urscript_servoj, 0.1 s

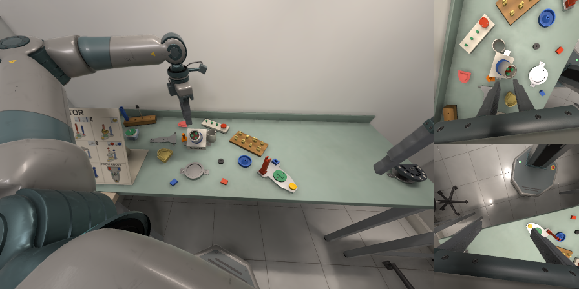R joints 149 51 -129 124 -56 81 -121, 440 -281 299, 0 0 -100, 0 100 0, 128. L joints 114 62 -107 114 -78 90 10, 527 365 184, 0 -1 -100, -64 -77 1, 34. Torso joints 658. Base. Head 25 47. Camera 127 35 563, 62 29 -73, 43 -90 0
servoj([2.5981, 0.8827, -2.2514, 2.1724, -0.9747, 1.4159, -2.1182]) # right
rq_move(0) # right
servoj([1.9940, 1.0841, -1.8655, 1.9840, -1.3568, 1.5626, 0.1735]) # left
rq_move(187) # left
set_torso([0.658])
set_base([0.000, 0.000, 0.0000])
set_head([0.4416, 0.8170])

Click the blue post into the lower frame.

servoj([2.5981, 0.8816, -2.2513, 2.1719, -0.9746, 1.4165, -2.1180]) # right
servoj([2.0121, 1.1939, -1.8819, 1.9067, -1.3937, 1.6134, -0.0493]) # left
set_base([0.000, 0.000, -0.0005])
